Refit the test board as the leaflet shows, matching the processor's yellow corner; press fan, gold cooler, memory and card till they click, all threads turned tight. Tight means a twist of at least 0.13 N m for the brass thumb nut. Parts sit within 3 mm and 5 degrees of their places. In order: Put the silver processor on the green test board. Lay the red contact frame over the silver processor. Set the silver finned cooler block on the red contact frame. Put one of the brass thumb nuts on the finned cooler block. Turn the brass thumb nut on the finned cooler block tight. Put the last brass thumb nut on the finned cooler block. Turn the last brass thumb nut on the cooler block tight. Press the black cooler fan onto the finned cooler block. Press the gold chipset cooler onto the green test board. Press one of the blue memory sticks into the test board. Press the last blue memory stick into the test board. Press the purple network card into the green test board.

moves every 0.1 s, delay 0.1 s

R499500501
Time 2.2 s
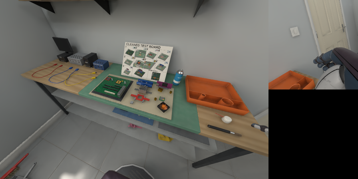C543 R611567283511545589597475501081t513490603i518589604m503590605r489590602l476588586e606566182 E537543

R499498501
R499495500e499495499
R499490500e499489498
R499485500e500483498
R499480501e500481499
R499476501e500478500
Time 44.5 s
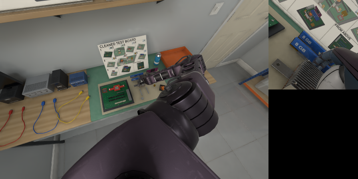C561 R516671361500600500470500595053t512508605i520574605m505574605r492534553l482533548e567577324 E458562

R499498500t501523496i499488499m500487498r500500498l501500498
R500494500r500500498
R498484499r500500498l500500498
R495471498r500500498l500500498
R488464497
R479464495r500500498l500501498
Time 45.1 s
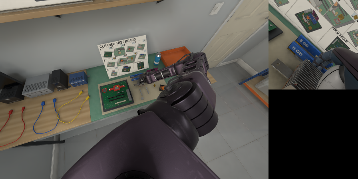C561 R515663361500600500470500595053t512508605i520573605m505573605r492533550l482533545e570572324 E458562

R466473492
R452486489
R443496486r500501499l500501499e467523511
R437499485
R435499485
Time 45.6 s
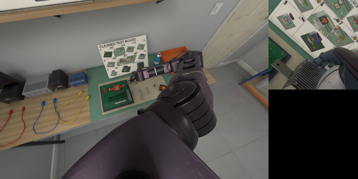C561 R497654357500600500470500595053t512508605i520573605m505573605r492534548l482534544e563576327 E458562

R436499484
R443500485t502523496r499501499
R452502488
R464506491e466513499
R477508494
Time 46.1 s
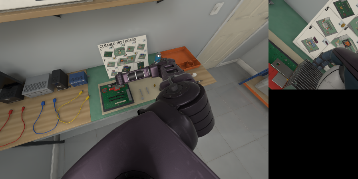C561 R468655350500600500470500595053t513508604i520573605m505573605r492535547l482535543e540589329 E458562

R488507496
hold
hold
hold
R500500498500500499500
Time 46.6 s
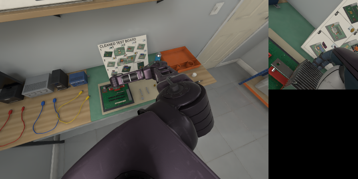C561 R461658349500600500470500595053t513508604i520573605m505573605r491535547l482535543e533591328 E458562

R500501498501499498500
hold
R500500498
R500500498
R500501499
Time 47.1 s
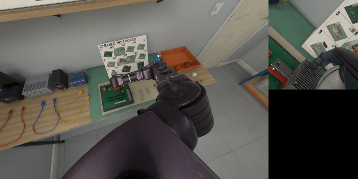C561 R461659348502600501469500595053t513508604i520573605m505573605r491535547l482535543e533592328 E458562

R500502499
R500503499
R500505499
R500507499
R500509498
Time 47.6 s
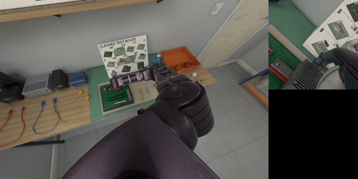C561 R462661349502600501469500595053t513508604i520573605m505573605r491535547l482535543e532593327 E458562

R500508498
R500505499
hold
hold
R500500499t500518498i500492500m499491499r500501500
Rt500506500i500497500m500497500
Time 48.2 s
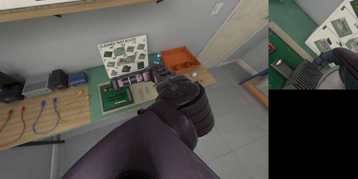C561 R462664349501600501469500595055t513507605i520574605m505574605r491535547l482535543e532594327 E458562

Rt500499500i500501500m500501500r500499500
Rt500497500i500503500m500503500r500499500
Rt500495500i500505500m500505500
Rt500491500i500507500m500507500r500499503l500500502
Rt500494500i500503500m500503500l500499503
Rt500498500r500500506l500500504
R499499499i500498500m500498500r500500504l500499504
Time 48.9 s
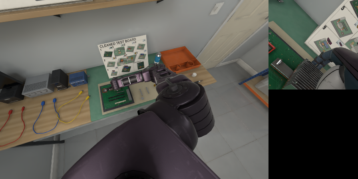C561 R462664349502600501469500595069t513499605i520580605m505580605r492534551l482534546e532594327 E458562

R499496499m500499500r500500503l500500502
R499491499r500500502l500500501
R500485499r500500502l500500501
R500482499
R500488499
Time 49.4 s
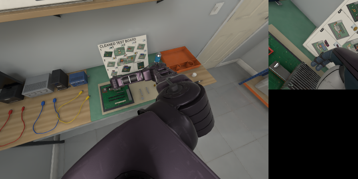C561 R462660349501600501469500595067t513499605i520579605m505579605r492534555l482534549e533593327 E458562

R500495499l501499501
hold
hold
R505491499504502503500t500506500i500493500m500494500
R512483499510504507500t500512500i500487500m500488500e519495500
R525485498519508515500t500511500i500488500m500488500e531501493
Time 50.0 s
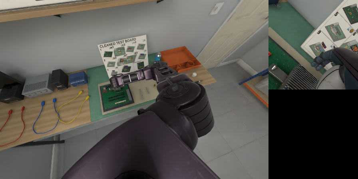C561 R463656349499600504471495596060t513502605i520575605m505576605r492534555l482533550e537591328 E458562

R536493498527512520500t500511500i500488500m500488500e538511482
R546503498528515521500t500510500i500495500e540523469
R551508499525518519500t500509500i500495500m500495500e541532454
R557512501517520512500t500503500i500496500m500496500e540531447
R563513502508522506500i500499500m500499500e537523448
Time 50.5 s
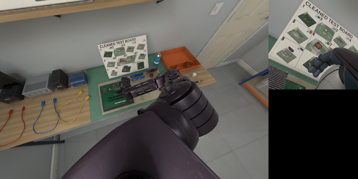C561 R483654350477586546502453588030t513518605i520561605m505561605r492534555l482533550e556602311 E458562

R565513504503523503500t501513497i499493499m500493498r500500499l500500499e531514454
R564513505501524502500t500505499i500498500m500497499r500500499l500500501e525511458
R563513505501524501500t501515496i499492498m500493498r500500498l500500499e519511457
R564513505500524501500t499494501i501502500m500503501r500500501l500500501e515511455
R564512505492524501500m500503501r500500501e512507459
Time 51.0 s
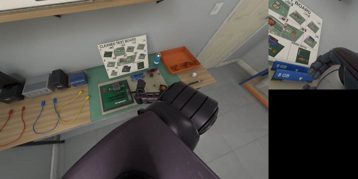C561 R515661353493583556538451578013t514529602i519554604m505554604r492534554l482533549e568608290 E458562

R563511507480523501500t499491502e509504468
R556509508469520502500i500502501e504503480
R545507508464517504500e499502496
R530505506468512505500e498499509
R518503504477507504500
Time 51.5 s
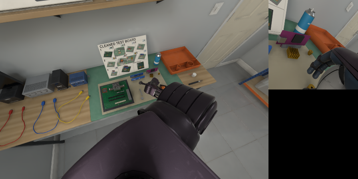C561 R543666356503599516565486574026t512520604i520559606m505558605r492534555l482533550e570608283 E458562

R509501502487503502500
hold
R500499499
hold
hold
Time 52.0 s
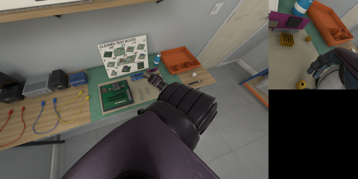C561 R547667356500600500569500573026t512520604i520558606m505558605r492534555l482533550e571607285 E458562

hold
R499500500
hold
R498500500
hold
R499500500
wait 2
R499508500
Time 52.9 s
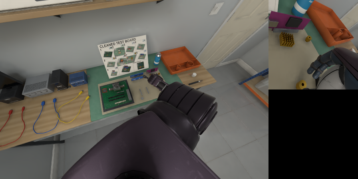C561 R547667356500600500569500573026t512520604i520558606m505558605r492534555l482533550e571607286 E458562

R500516500
R500519499
R499516499
R499509500
hold
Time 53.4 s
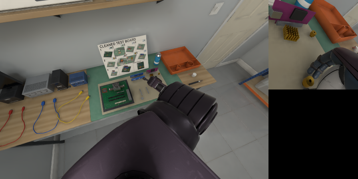C561 R547674356500600500569500573026t512520604i520558606m505558605r492534555l482533550e568610285 E458562

hold
R499500499
hold
Rt500506500i500494500m500496500
hold
Ri500494500m500495500
Rt500504500i500494500m500495500
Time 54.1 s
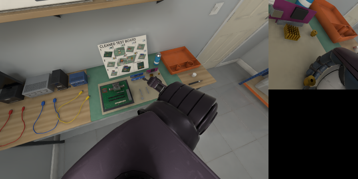C561 R547674356500600500569500573016t512525604i520553606m505554605r492534555l482533550e568610285 E458562

Rt500504500i500494500m500496500
Rt500499500i500498499m500495500
Rt500502500i499497499m500499500
Rt501510497i499494498m500497498r500500499l500500499
Rt502517495i498492498m500496498r500500497l501500498
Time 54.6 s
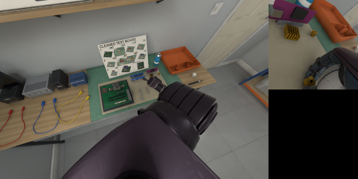C561 R547674356500600500569500573012t512525605i520550606m505551605r492534555l482533550e568610285 E458562

Rt502515495m500496498
R499497500i498492497m500495498l501500498
R499493500i499491497r500500498l500500498
R498488499i499490497r500500498
R494484499500499500500r500500498l500500498
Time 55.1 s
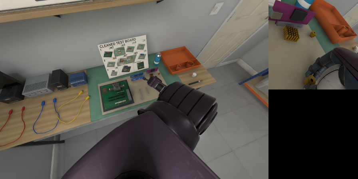C561 R546672356500600500569500573010t513528604i521550606m505551605r492534552l482533547e568609285 E458562

R491480499500498500500
R486478502501497501500t501512496r500500498l501501498e481516484
R484479500501495500500e447537463
R475483494500492499500t502514495m499493497r500501498l500500498e431539461
R460486491499488499500t502516495i497490496l500500498e437527474
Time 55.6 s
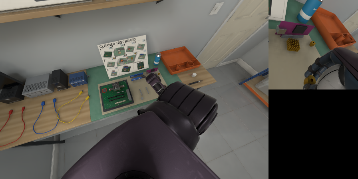C561 R539662356499600500563500578009t512528604i521549606m505551605r492534549l483534544e553619274 E458562

R445489492500484499500t502517494m500492496e453515487
R436492493500481499500t502515495m500493497r500501499l500501499e464508494
R432493492500479500500t501512496i498492497m500495498e471505498
R431492491500479500500e473503501
R430492490500479500500t501513496m500494498r499501499l500501500
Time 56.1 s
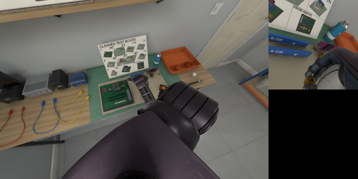C561 R508657352500600500535500594009t513528604i521549606m505550605r492535548l482534543e534624271 E458562

R431492491500479500500t501514496
R431493491500479501500t502515495i498491497m500493497
R432493492500479501500t502517494i498490496
R432492491500479501500m500492496
R435493491500480500500
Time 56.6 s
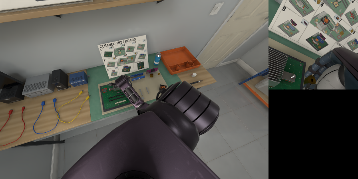C561 R477654348500600500502500600009t513528604i521549606m505550605r491536547l482535543e523624275 E458562

R437496492500481500500i497490496
R445503493500483501500
R457515494500487501500
R470522495500491501500
R483522497500495501500
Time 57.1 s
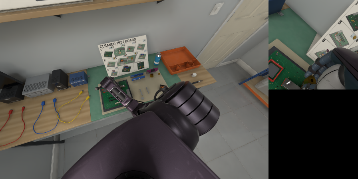C561 R449658345501600500472500596009t513528604i521548606m505550605r491536547l482535543e509621281 E458562

R493515499500498501500
R498508499
Rt501513496i498492497m500495498
Rt501512496i498493497
hold
